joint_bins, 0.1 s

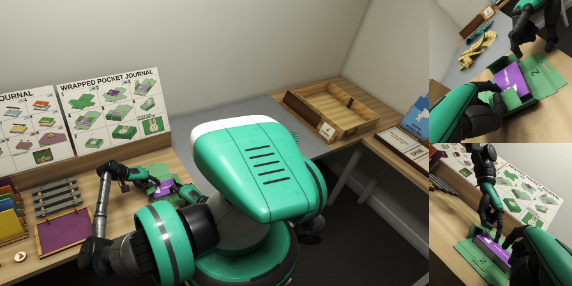R joints -5 28 -46 122 -44 -38 59, 398 2 29, 55 21 -81, 77 27 59, 41, tips 15 8 117, 15 86 118, 6 44 74, -10 41 66, -21 39 60. L joints 38 27 -31 80 76 -76 -63, 513 102 18, 1 -11 -99, -11 99 -11, 0, tips 33 -78 94, 29 -112 120, 5 -40 64, -10 -38 59, -22 -38 54. Torso joints 258. Base. Camera -315 336 1066, 61 -42 -67, -49 -87 10

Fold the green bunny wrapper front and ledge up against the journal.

130 127 128 126 128 128 128 110 128 128 128 128 128 128 128 128 128 128 128 128 128 128 128 128 128 128 128 128 128 128 0 128 128 128 128 128 128 128 128 128 128 128 128 128 128 128 128 128 128 128
